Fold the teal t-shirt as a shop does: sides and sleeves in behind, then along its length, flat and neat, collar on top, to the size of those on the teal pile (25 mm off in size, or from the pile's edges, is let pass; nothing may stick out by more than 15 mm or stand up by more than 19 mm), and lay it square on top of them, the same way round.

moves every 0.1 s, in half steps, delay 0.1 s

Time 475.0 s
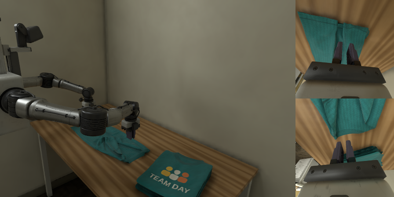C517 R481639506500600500573500569011e449581432 L390650618500600500573500569016e311583623

R515498481
R506500492
hold
hold
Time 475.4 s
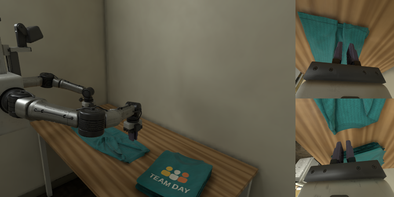C517 R483639504500600500573500568011e448581431 L390650619500600500573500569016e311583623

hold
R496504500500500500539
R490512501
R480524501e500498498
R472532503
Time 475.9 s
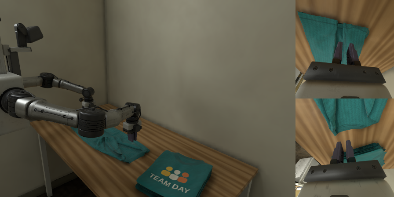C517 R480643504500600500573500568023e448581430 L390650619500600500573500569016e311583623

R468538502
R466544504
R464546504
R464544504
